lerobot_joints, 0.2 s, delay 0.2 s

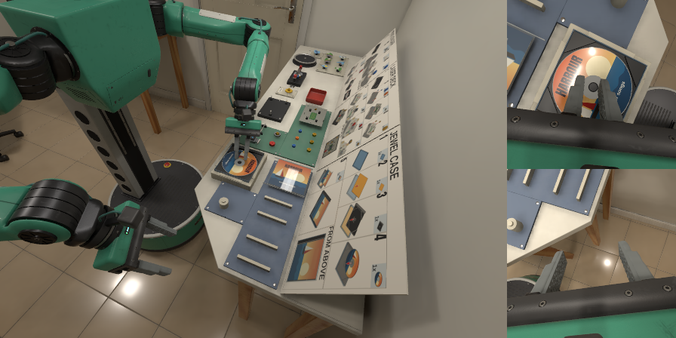R joints 67 85 -68 112 -92 55 0, 570 -448 959, 51 26 -82, 45 -89 0, 70. L joints 83 23 -93 100 -99 55 2, 574 -70 888, 13 -49 -86, -97 -25 0, 19. Torso joints 590. Base. Camera 782 -559 1426, -21 63 -75, 93 36 5
{"right_j1.pos": 66.9, "right_j2.pos": 85.2, "right_j3.pos": -68.1, "right_j4.pos": 112.1, "right_j5.pos": -92.2, "right_j6.pos": 55.0, "right_j7.pos": -0.1, "right_grip.pos": 64, "left_j1.pos": 82.9, "left_j2.pos": 23.1, "left_j3.pos": -93.0, "left_j4.pos": 99.9, "left_j5.pos": -99.1, "left_j6.pos": 54.9, "left_j7.pos": 2.3, "left_grip.pos": 18, "t1.pos": 589.7, "forward.pos": 0.0, "left.pos": 0.0, "turn_left.pos": 0.0}

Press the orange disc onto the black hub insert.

{"right_j1.pos": 66.9, "right_j2.pos": 85.2, "right_j3.pos": -68.1, "right_j4.pos": 112.1, "right_j5.pos": -92.2, "right_j6.pos": 55.0, "right_j7.pos": -0.1, "right_grip.pos": 64, "left_j1.pos": 81.5, "left_j2.pos": 22.5, "left_j3.pos": -93.7, "left_j4.pos": 99.4, "left_j5.pos": -100.1, "left_j6.pos": 54.0, "left_j7.pos": 1.5, "left_grip.pos": 18, "t1.pos": 589.6, "forward.pos": 0.0, "left.pos": -0.2, "turn_left.pos": 0.0}
